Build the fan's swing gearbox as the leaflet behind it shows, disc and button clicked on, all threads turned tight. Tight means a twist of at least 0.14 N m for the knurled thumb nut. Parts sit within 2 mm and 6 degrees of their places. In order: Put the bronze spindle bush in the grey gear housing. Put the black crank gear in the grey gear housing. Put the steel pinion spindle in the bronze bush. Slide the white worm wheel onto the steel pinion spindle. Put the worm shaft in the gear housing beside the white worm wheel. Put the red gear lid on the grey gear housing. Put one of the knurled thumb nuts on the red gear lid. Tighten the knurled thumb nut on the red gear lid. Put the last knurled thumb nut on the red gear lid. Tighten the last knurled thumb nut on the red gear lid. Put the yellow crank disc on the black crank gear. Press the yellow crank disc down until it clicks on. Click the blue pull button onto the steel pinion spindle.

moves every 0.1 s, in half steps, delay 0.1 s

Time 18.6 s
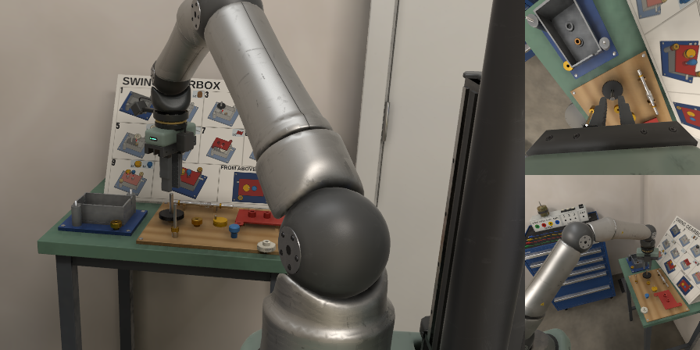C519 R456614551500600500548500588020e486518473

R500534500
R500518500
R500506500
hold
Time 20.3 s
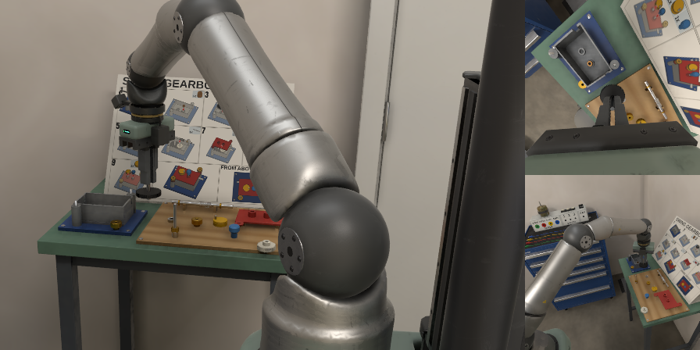C519 R436605551500600500563500578007e476525473

R396496504500526500500
R417520503500520500500
R443542502500514500500
R469546501502508501500
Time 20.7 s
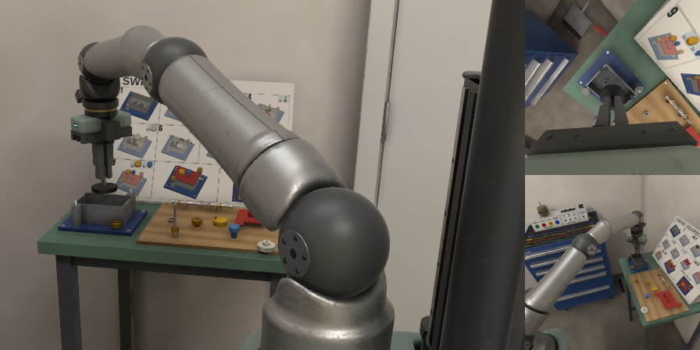C519 R418609551501600500575500566007e466545476

R490538501
R500520500
hold
hold
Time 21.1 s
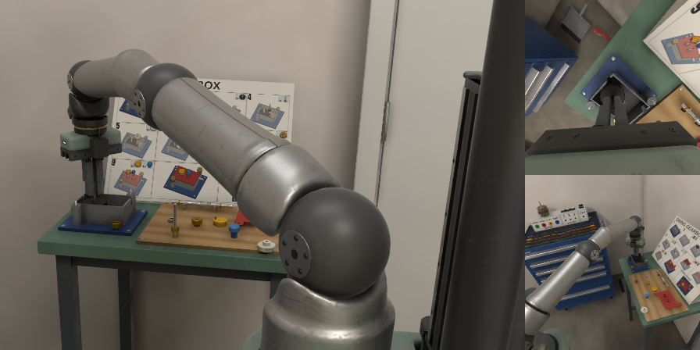C519 R416615551500600500576500565007e465547476

hold
hold
R502502501498500499500
R501504503
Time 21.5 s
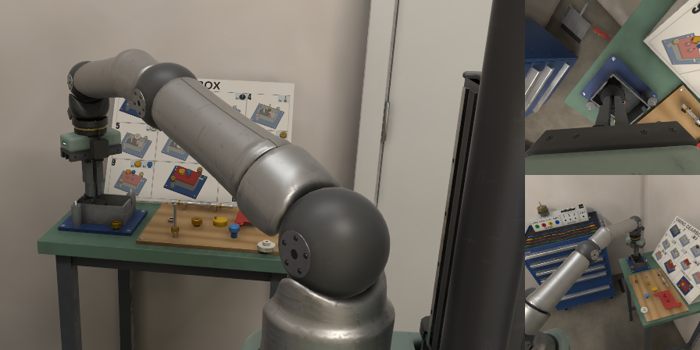C519 R416615551500600500576500566007e465548476

R499506502
R500506500
R500508500
R500508500
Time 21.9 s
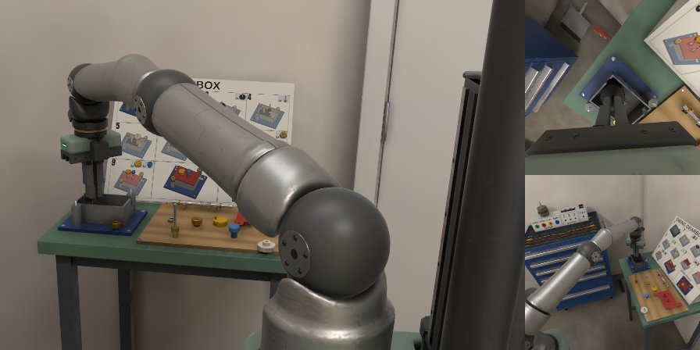C519 R416616552501600500576500566007e465550476

R500506500
hold
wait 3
R500502500500500500510
hold
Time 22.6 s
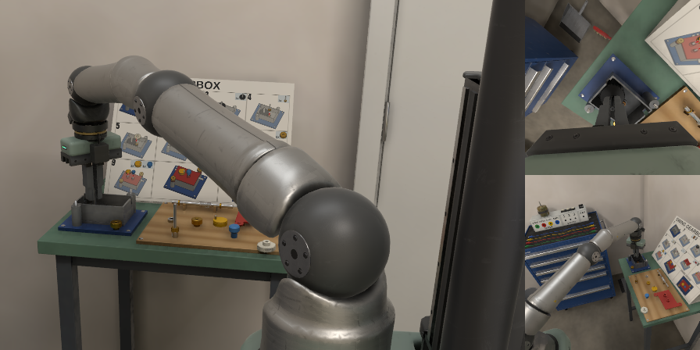C519 R416617552501600500576500566007e465550476

hold
hold
R500484500
R500458500
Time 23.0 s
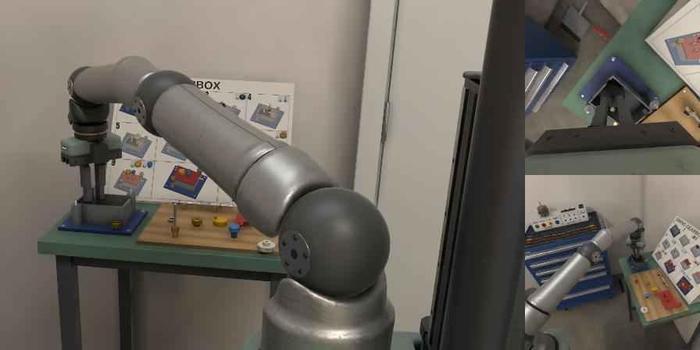C519 R416616552501600500576500566017e465550476

R506434497
R518420492500502500500
R534434485500504500503
R552470477500506500500
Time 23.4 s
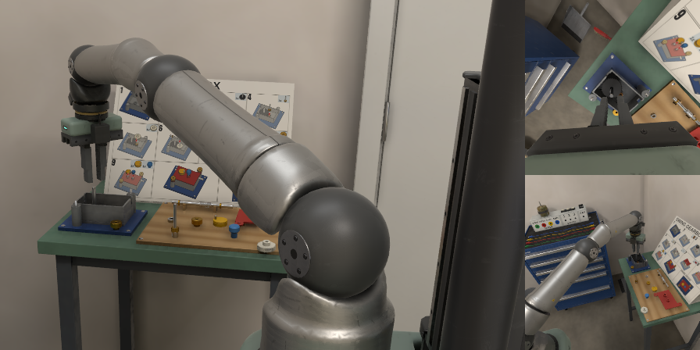C519 R420601550500600500577500564019e468536473

R564496470500508500500
R577506464500508500500
R587510458500510500500
R592512456500510500500
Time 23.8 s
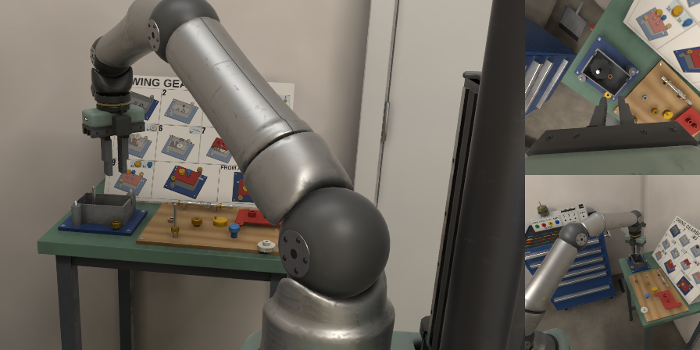C519 R434601544500600500580500560020e476515466

R593514455498510499500
R587514458498510499500
R579514463498510499500
R558516471
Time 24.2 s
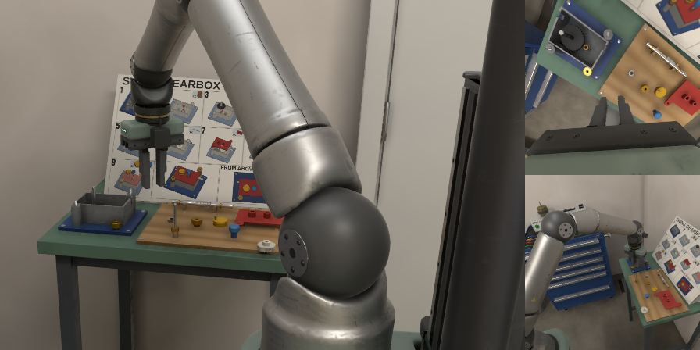C519 R454604534500600500584500554020e484503459

R535520483500504500500
R516516493
hold
hold
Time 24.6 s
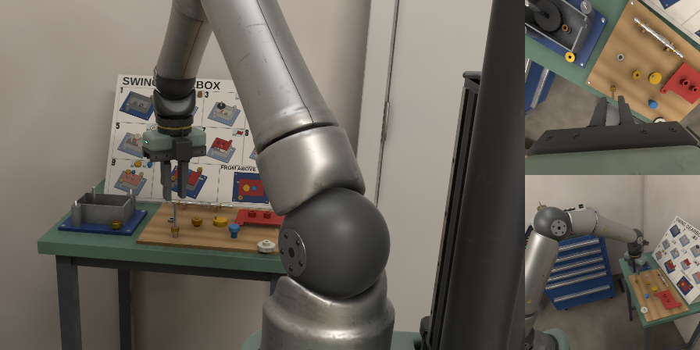C519 R461608531500600500586500551020e486501458

hold
hold
R500520500
R500540500
R500544500
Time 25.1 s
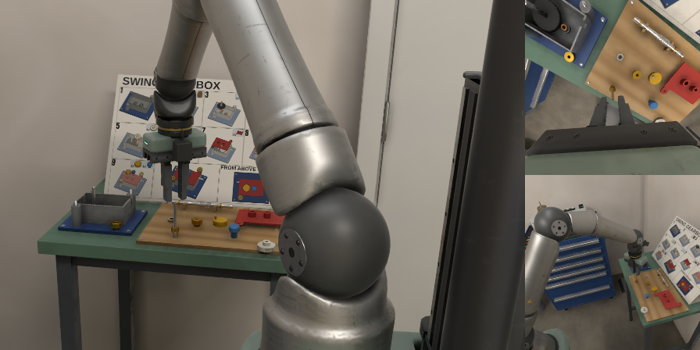C519 R461611531500600500586500551020e485503460

R500532500
R500516500
R500506500
hold
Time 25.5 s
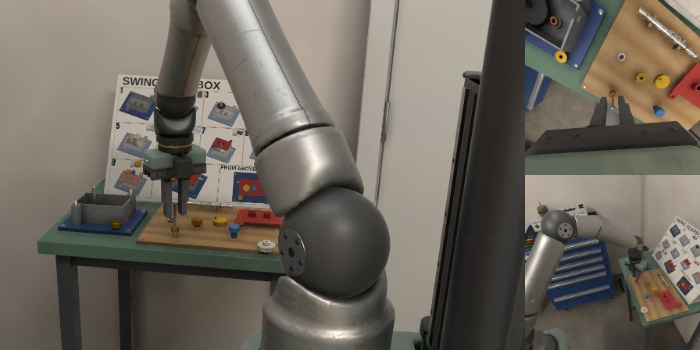C519 R461616531500600500586500551020e485505462

R500500500500500500480
hold
hold
hold
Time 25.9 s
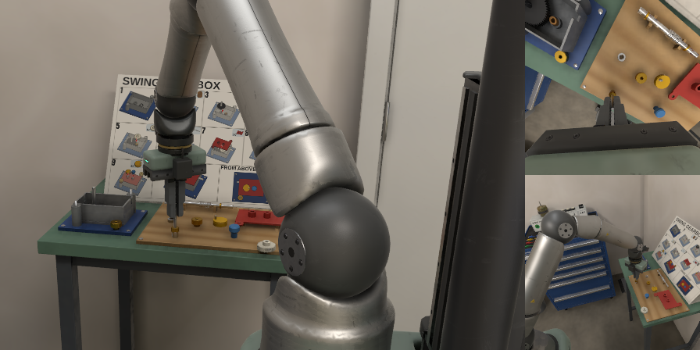C519 R461616531500600500586500551005e485505462

hold
hold
R500470500
R495442501
R468436516
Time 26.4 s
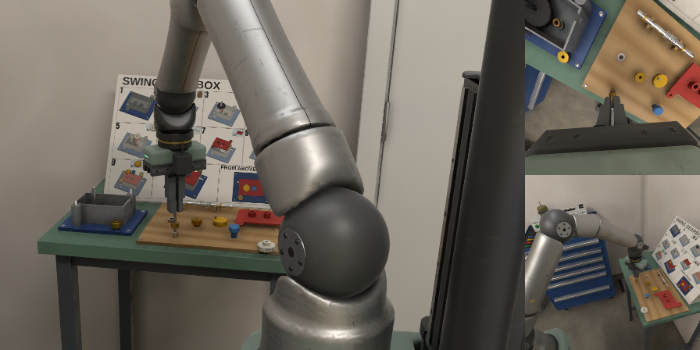C519 R460610531500600500586500551005e485502459

R439450534
R417472547
R408490551
R403502552
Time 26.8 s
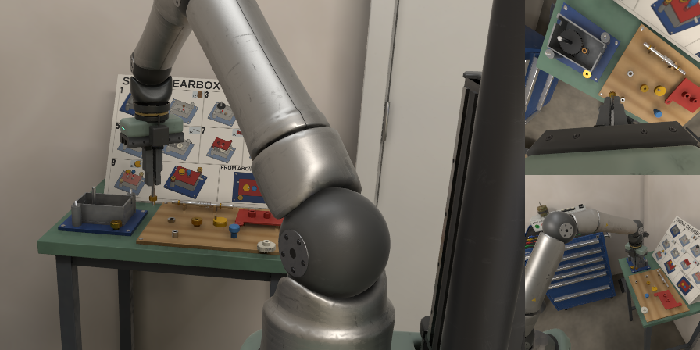C519 R444603540500600500586500551005e478511464

R405506551500500500500
R416516546
R432530537
R462534522
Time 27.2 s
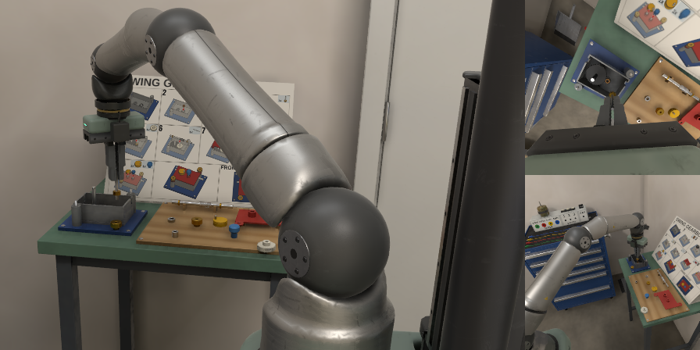C519 R426607550501600499586500552005e469533473

R488534509
R499520502
hold
hold
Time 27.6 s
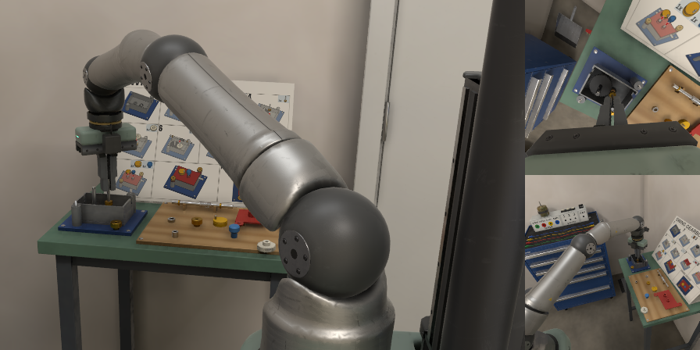C519 R424611551500600500586500551005e468537474

hold
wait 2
R503500499
R503502499
R503506499
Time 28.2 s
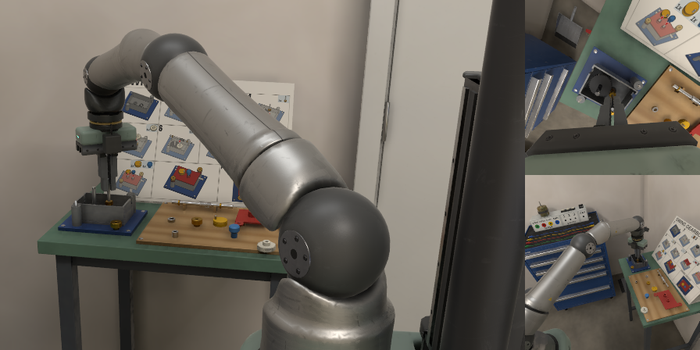C519 R424612551500600500586500551005e468536474

R500510500
R500512500
R500512500
R500510500
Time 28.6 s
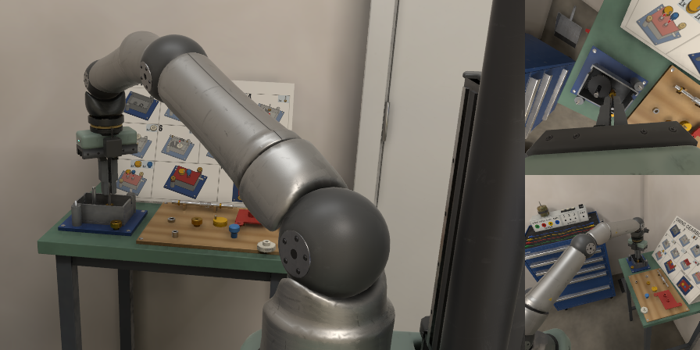C519 R424614551500600500586500551005e468537474

R500506500
R500504500
R500502500500500500510
R500500500
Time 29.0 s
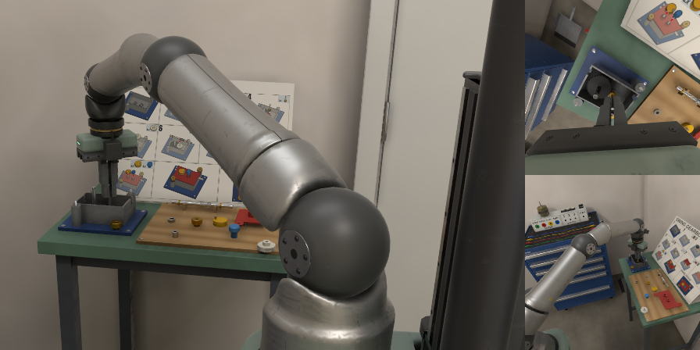C519 R424615551500600500586500551007e468537474

hold
hold
hold
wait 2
R500472500
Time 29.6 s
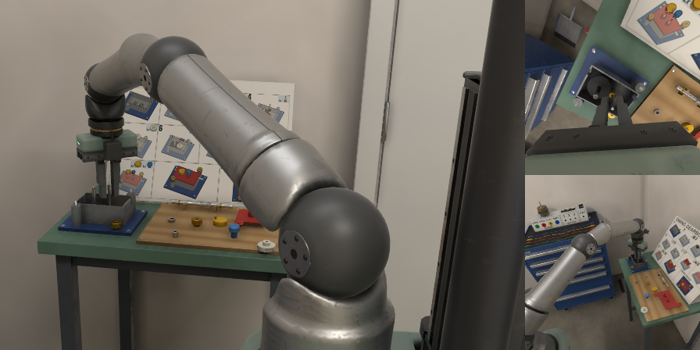C519 R424615551500600500586500551015e468537474

R504444498
R524436491
R547450483500500500515
R572476475
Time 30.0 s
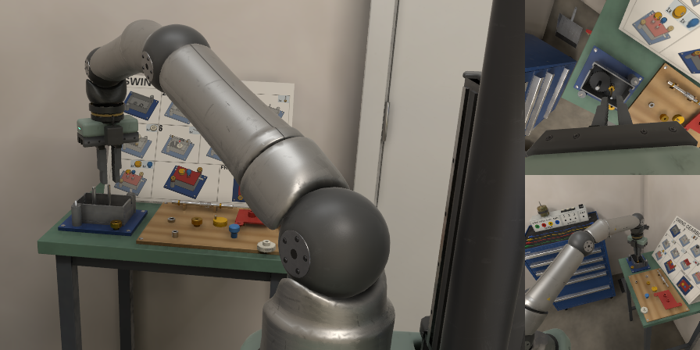C519 R430603549500600500586500551020e472526471

R589504466
R597518464
R597520464
R597520464
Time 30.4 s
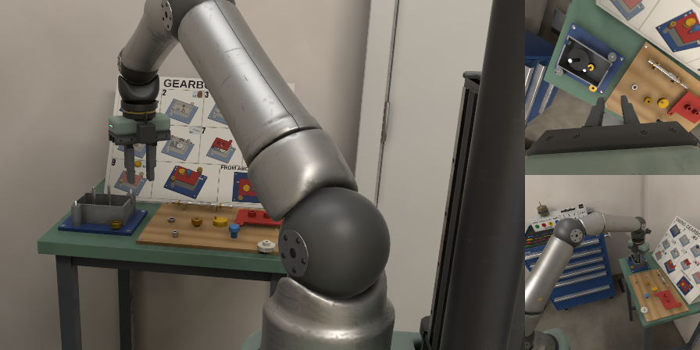C519 R450605542500600500586500551030e481510465

R597520464
R597520464
R596520466
R596520466
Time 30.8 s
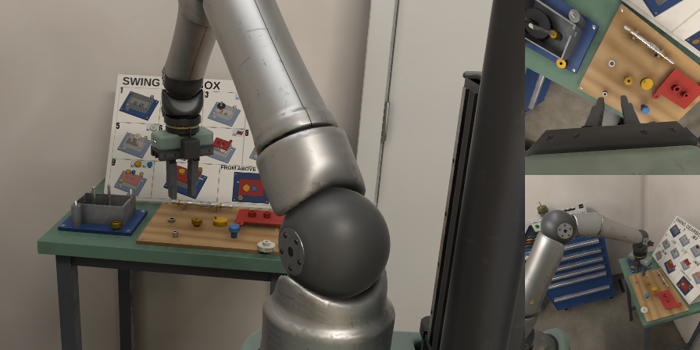C519 R469609535500600500586500552030e490501461

R597520464
R597520464
R595520465501500498500
R588520468
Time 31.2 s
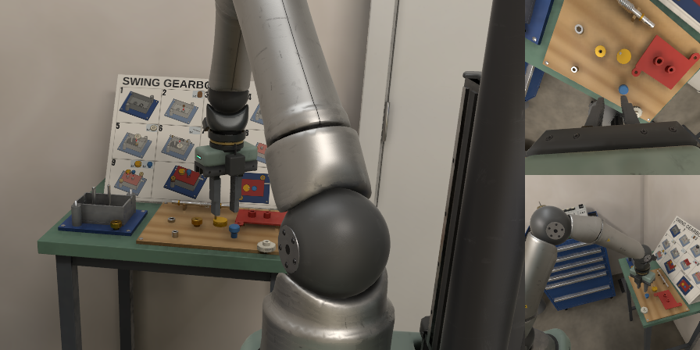C519 R490614527500600500586500551030e500496458

R579520472
R555520481
R529520489
R512514495
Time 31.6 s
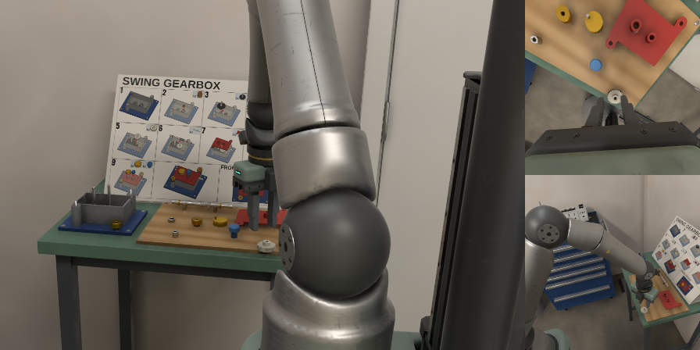C519 R505618522500600501586499552030e505495459

hold
hold
hold
hold
R500514500499500502500
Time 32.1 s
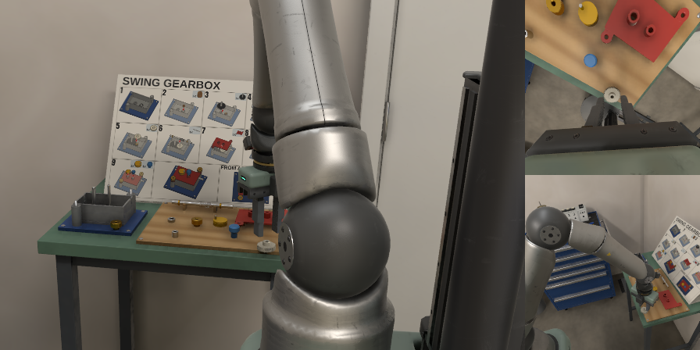C519 R506620521501600501586499552030e505495459

R498526499
R499528502
R498520499
R500510500
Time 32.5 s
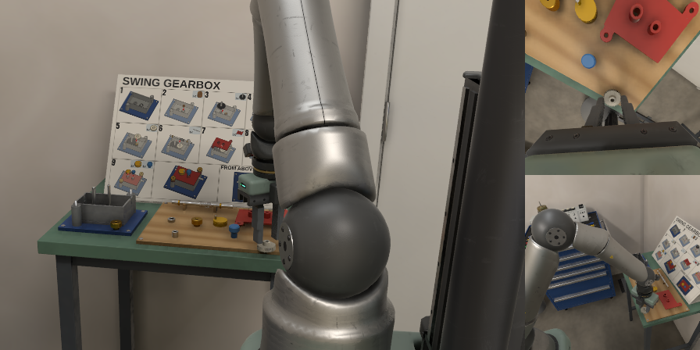C519 R506624521500600500586500552030e505498462

hold
R500500500
R500500500500500500470
hold
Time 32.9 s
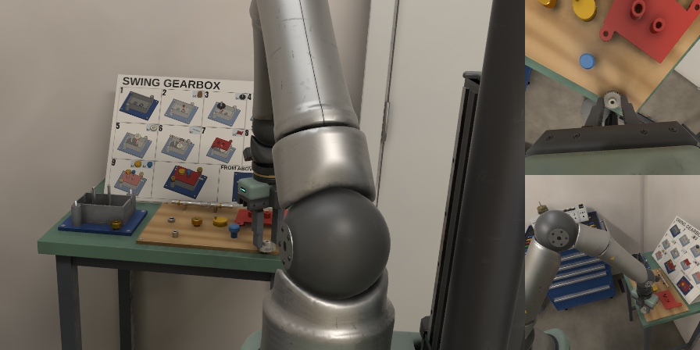C519 R506625521500600500586500552024e505498462

hold
hold
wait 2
R485478505
R465456512
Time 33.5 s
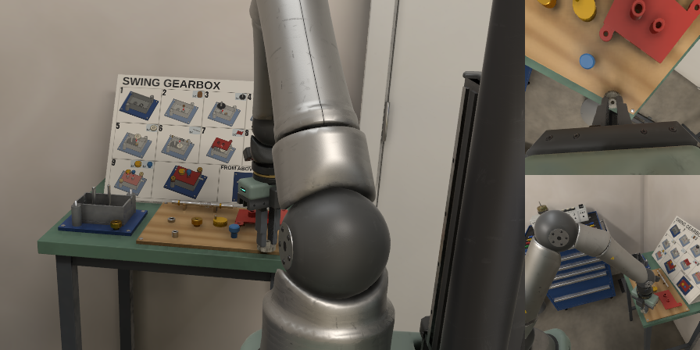C519 R504622522500600500586500551013e505497461

R436456523
R415466531
R403474536
R401476535
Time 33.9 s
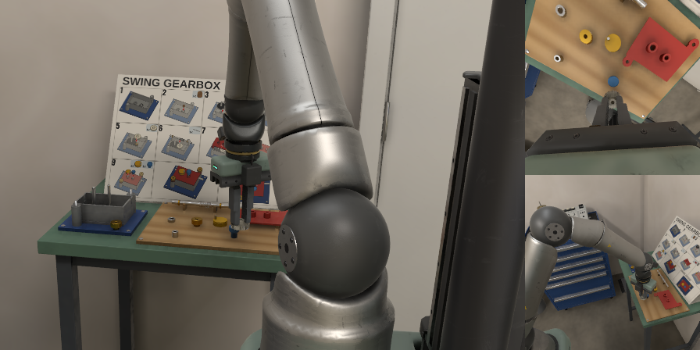C519 R485614529500600500586500552013e497498460

R400476537
R400478537
R400478537
R400478537
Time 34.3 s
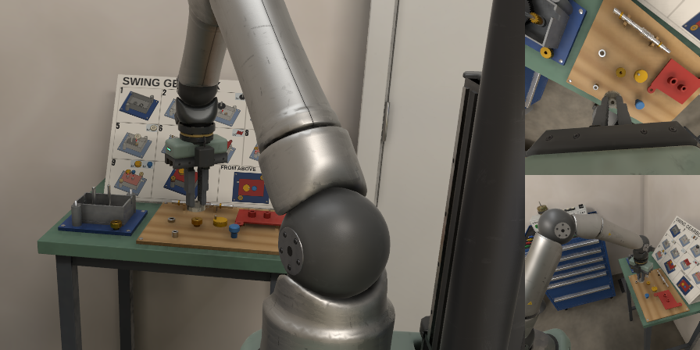C519 R462609537500600500586500552013e487504462

R400476537
R402476538
R400478537
R403480536
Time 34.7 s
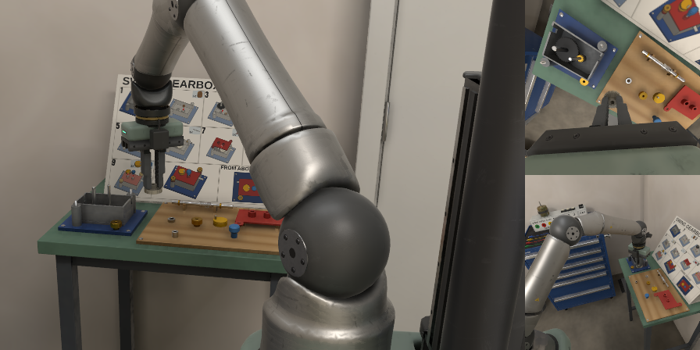C519 R440604545500600500586500552013e477515466

R406484534
R417492531
R443508522
R470520512
